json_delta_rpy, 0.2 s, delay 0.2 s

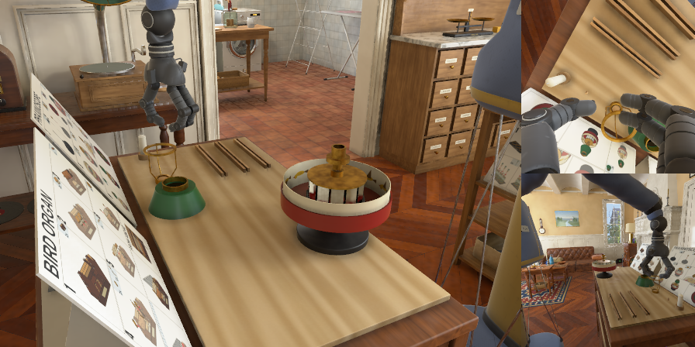R 940 -352 133, 0 1 -100, -62 78 1, 35, tips 0 -29 158, 15 27 159, -15 28 160. Camera 1069 731 493, -30 -86 -42, -94 33 0

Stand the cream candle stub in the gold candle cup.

{"arm": {"position": {"x": 20.3, "y": -34.5, "z": -8.7}, "rotation": {"roll": -0.2, "pitch": -0.3, "yaw": -2.5}}}
